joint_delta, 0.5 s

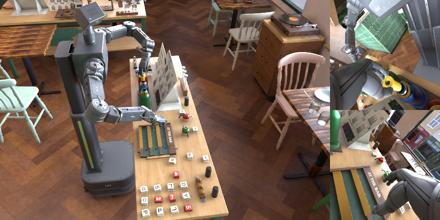R joints 68 88 -100 117 68 -25 8, 411 -341 150, 0 1 -100, 87 49 1, 62, tips 13 2 105, 20 77 105, 5 77 105, -8 34 55, -18 33 50. L joints 75 51 -82 123 107 -66 -49, 351 81 266, 0 0 -100, 41 91 0, 22, tips 13 -21 104, 20 -57 105, 5 -55 105, -8 -35 47, -18 -35 42. Torso joints 809. Base. Camera 308 -1495 1312, 9 74 -66, 99 -13 -1

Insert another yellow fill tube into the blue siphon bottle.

R500500500500500500500501t500500500i500500500m500500500r500500499l500500500 L466503484492469525475486t502485496i499507498m500507497r500500500l500500500 B500500500
